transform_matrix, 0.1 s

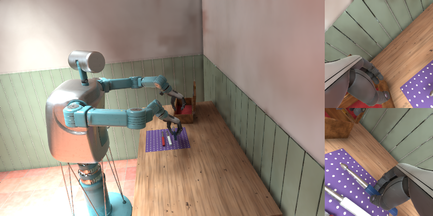R 573 -2 59, 0 0 -100, 100 3 0, 11, tips 15 34 124, 20 60 125, 4 60 125. L 621 176 144, 0 0 -100, -100 0 0, 30, tips 15 -24 124, 21 -69 125, 4 -69 126. Base. Camera 512 -1332 796, 0 92 -39, 100 -4 -9
right matrix: -0.032 0.999 -0.004 0.573 0.999 0.032 -0.004 -0.002 -0.003 -0.004 -1.000 0.059; gripper: 0.011; thumb: 0.015 0.034 0.124; index: 0.020 0.060 0.125; middle: 0.004 0.060 0.125
left matrix: 0.000 -1.000 0.000 0.621 -1.000 0.000 -0.001 0.176 0.001 0.000 -1.000 0.144; gripper: 0.030; thumb: 0.015 -0.024 0.124; index: 0.021 -0.069 0.125; middle: 0.004 -0.069 0.126
base: 0.000 0.000 0.000

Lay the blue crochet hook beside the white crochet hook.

right matrix: -0.007 1.000 0.004 0.574 1.000 0.007 0.001 0.017 0.001 0.004 -1.000 0.043; gripper: 0.000; thumb: 0.017 0.051 0.118; index: 0.020 0.049 0.121; middle: 0.004 0.054 0.122
left matrix: 0.000 -1.000 0.001 0.621 -1.000 0.000 -0.002 0.176 0.002 -0.001 -1.000 0.144; middle: 0.005 -0.070 0.126
